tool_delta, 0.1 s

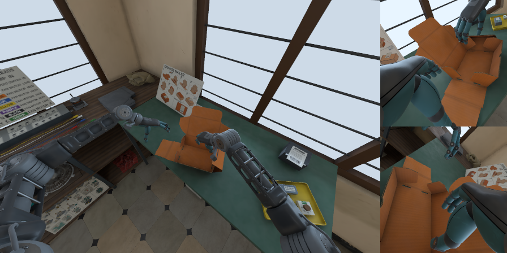R 81 604 365, 11 99 13, -72 -1 69, 65, tips 15 6 124, 21 87 125, 3 87 125, -13 88 121. L -185 592 427, 18 96 -23, -88 5 -47, 96, tips 15 20 118, 21 -114 119, 4 -114 121, -12 -114 117. Base. Camera 726, 0 76 65, 100 0 0

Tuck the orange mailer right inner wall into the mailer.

R513505496503504520505t500498501i500503500m501503501r500503500 L505487505503512486500t500501500i500498499m500498500r500498500 B500500500
